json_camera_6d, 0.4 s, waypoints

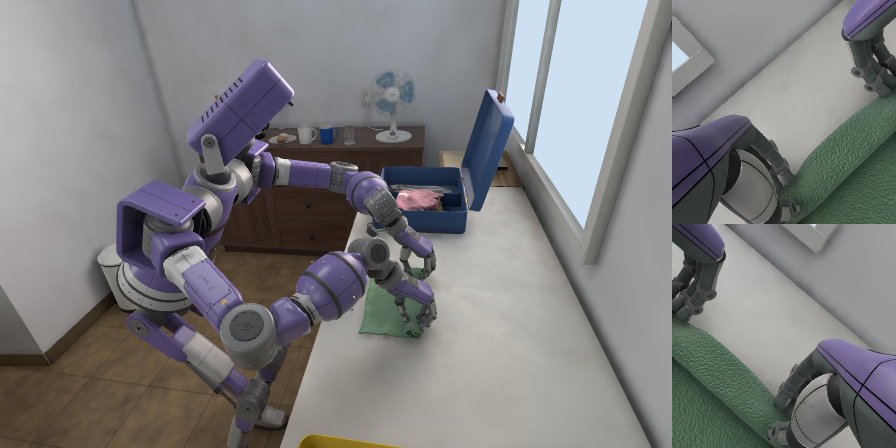R 183 221 919, 5 87 49, 100 -2 -6, 15, tips 15 32 124, 21 62 125, 4 61 125, -13 62 122. L 218 139 1058, 6 87 50, -92 -14 35, 14, tips 15 -33 124, 21 -62 125, 4 -61 125, -13 -62 121. Base. Camera 690, -7 -87 -49
{"right": {"position": [0.183, 0.221, 0.919], "rotation": [0.043, -0.496, 0.867, 0.998, -0.025, -0.064], "gripper": 0.015, "thumb": [0.015, 0.032, 0.124], "index": [0.021, 0.062, 0.125], "middle": [0.004, 0.061, 0.125], "ring": [-0.013, 0.062, 0.122]}, "left": {"position": [0.218, 0.139, 1.058], "rotation": [-0.376, 0.480, -0.793, -0.925, -0.140, 0.354], "gripper": 0.014, "thumb": [0.015, -0.033, 0.124], "index": [0.021, -0.062, 0.125], "middle": [0.004, -0.061, 0.125], "ring": [-0.013, -0.062, 0.121]}, "base": [0.000, 0.000, 0.000]}

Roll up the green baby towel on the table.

{"right": {"position": [0.182, 0.222, 0.921], "rotation": [0.045, -0.483, 0.874, 0.989, -0.102, -0.107], "gripper": 0.015, "thumb": [0.015, 0.032, 0.124], "index": [0.021, 0.062, 0.125], "middle": [0.004, 0.061, 0.126], "ring": [-0.013, 0.062, 0.122]}, "left": {"position": [0.217, 0.141, 1.059], "rotation": [-0.375, 0.490, -0.787, -0.916, -0.066, 0.396], "gripper": 0.014, "thumb": [0.015, -0.032, 0.124], "index": [0.021, -0.062, 0.125], "middle": [0.004, -0.061, 0.125], "ring": [-0.013, -0.062, 0.121]}, "base": [0.000, 0.000, 0.000]}
